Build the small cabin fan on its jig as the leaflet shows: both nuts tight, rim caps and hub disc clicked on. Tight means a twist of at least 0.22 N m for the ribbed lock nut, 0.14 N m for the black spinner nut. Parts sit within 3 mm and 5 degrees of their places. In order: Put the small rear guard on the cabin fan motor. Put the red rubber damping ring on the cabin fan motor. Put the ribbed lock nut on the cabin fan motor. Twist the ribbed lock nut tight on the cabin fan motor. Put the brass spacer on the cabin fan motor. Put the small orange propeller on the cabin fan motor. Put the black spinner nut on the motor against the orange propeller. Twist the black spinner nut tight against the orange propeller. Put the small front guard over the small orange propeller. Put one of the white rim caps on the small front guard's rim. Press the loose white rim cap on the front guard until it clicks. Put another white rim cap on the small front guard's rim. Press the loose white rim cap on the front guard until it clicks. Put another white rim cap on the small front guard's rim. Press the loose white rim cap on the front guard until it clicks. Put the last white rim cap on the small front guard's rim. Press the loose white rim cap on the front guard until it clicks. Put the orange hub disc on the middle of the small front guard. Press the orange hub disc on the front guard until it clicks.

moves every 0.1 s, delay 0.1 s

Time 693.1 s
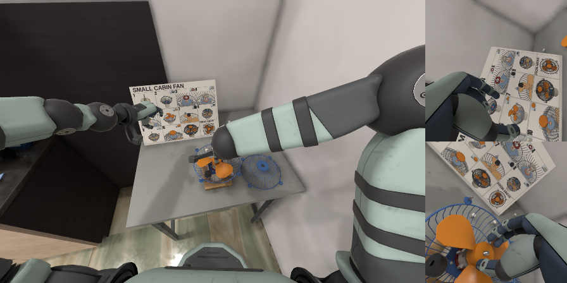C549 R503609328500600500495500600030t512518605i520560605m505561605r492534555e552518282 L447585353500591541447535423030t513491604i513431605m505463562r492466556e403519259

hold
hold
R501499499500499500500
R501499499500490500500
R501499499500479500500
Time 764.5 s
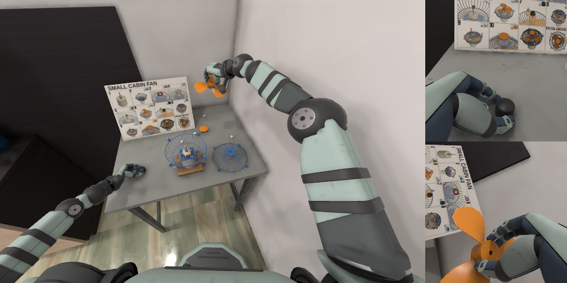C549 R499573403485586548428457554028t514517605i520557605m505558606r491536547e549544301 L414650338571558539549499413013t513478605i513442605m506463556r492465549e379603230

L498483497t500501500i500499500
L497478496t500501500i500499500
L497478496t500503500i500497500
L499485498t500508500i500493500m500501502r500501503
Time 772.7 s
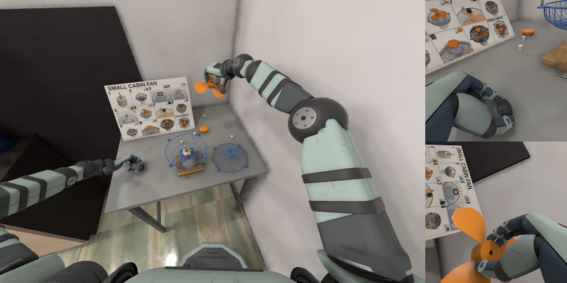C549 R499573403485586548428457554028t514517605i520556605m505558605r491536547e549543300 L413647340567574493490500401012t513478604i513443605m506463553r492464546e378570262

L501500499
L501501499
L501501499
L501500499
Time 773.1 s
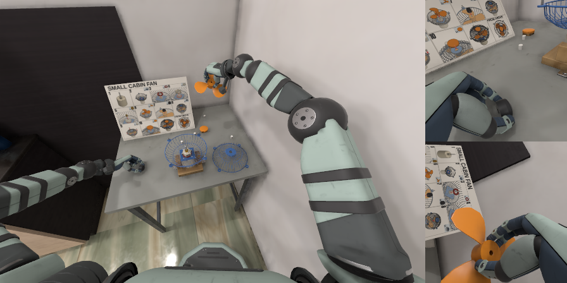C549 R499573403485586548428457554028t514517604i520556605m505558605r491536547e549543300 L413648340567574493490500401012t513478604i513443605m506463553r492464546e378570262

L501500499
L501501499
L501501499
L501502499
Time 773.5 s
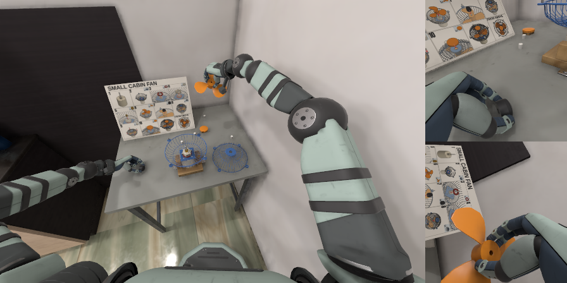C549 R499573403485586548428457554028t514517604i520556605m505558605r491536547e549543300 L413648340567574493490500401012t513478604i513443605m506463553r492464546e378570263

L501498499
L501498498
hold
hold
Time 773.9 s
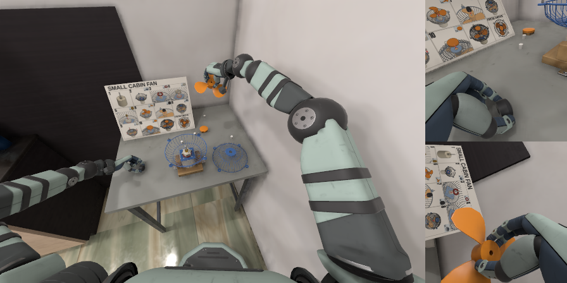C549 R499573403485586548428457554028t514517604i520556605m505558605r491536547e549543300 L413648340567574493490500401012t513478604i513443605m506463553r492464546e378570263

Rt499513497m501495499
hold
Lt500494499i500506499
Lt500499500i500501500
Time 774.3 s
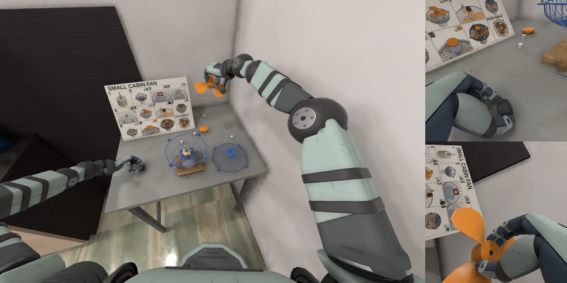C549 R499573403485586548428457554028t513517604i520556605m505559605r491536547e549543300 L413648340567574493490500401012t513478604i513443605m506463553r492464546e378570263

Lt500501500i500499500
hold
Rt502513497m500494498 Lt500501500i500499500
Lt500501500
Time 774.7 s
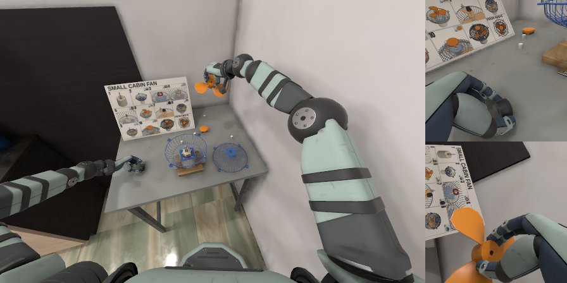C549 R499573403485586548428457554028t512517604i520556605m506559605r491536547e549543300 L413648340567574493490500401015t513479604i513441605m506463553r492464546e378570263

Lt500505500i500496500
Lt500507500i500493500m500501504r500501504
Li500494500m500500505
Lm500500506r500501504
